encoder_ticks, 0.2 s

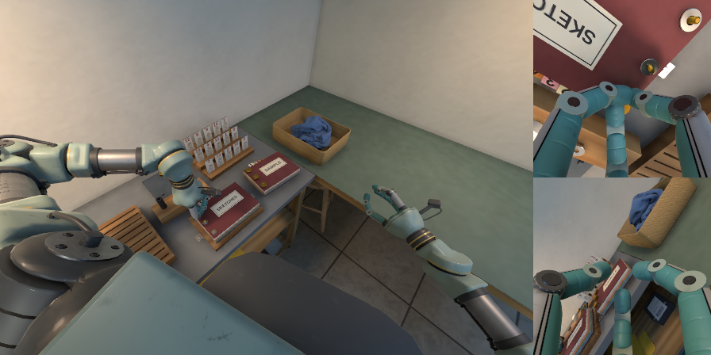R joints 31 38 -52 93 -28 12 -117, 587 -80 141, 64 77 -2, 6 -8 -99, 26, tips 0 -21 146, 18 10 146, -18 11 146. L joints 33 82 -57 126 -136 91 -114, 307 407 69, -1 0 -100, -66 -75 1, 5, tips 0 12 145, 8 8 140, 6 -4 136. Torso joints 374. Base. Head 28 48. Camera 94 36 647, 59 31 -75, 46 -89 0
2400,2485,1452,3104,1729,2180,716,26,0,-21,146,18,10,146,-18,11,146,2429,2979,1403,3484,499,3081,751,5,0,12,145,8,8,140,6,-4,136,374,0,0,2048,2363,2598

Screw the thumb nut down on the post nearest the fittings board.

2401,2484,1451,3104,1729,2180,717,26,0,-22,146,18,10,146,-18,11,146,2428,2982,1403,3480,499,3081,749,24,0,22,146,21,-9,146,-19,-13,147,374,0,0,2048,2362,2598
